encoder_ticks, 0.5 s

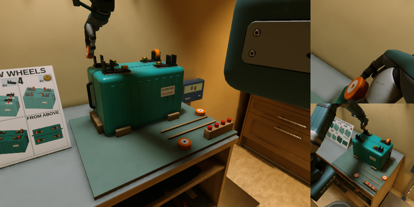R joints -4 50 82 9 17, 752 71 310, 3 18 -98, 98 -17 0, 29, tips 15 16 124, 15 74 126, 7 45 65. Torso joints 853. Base. Camera 57 334 399, 69 -60 -41, -65 -76 1
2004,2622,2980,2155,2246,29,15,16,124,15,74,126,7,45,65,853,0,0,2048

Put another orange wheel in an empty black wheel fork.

2031,2592,2999,2170,2212,13,15,23,123,16,68,125,7,45,65,853,0,0,2048
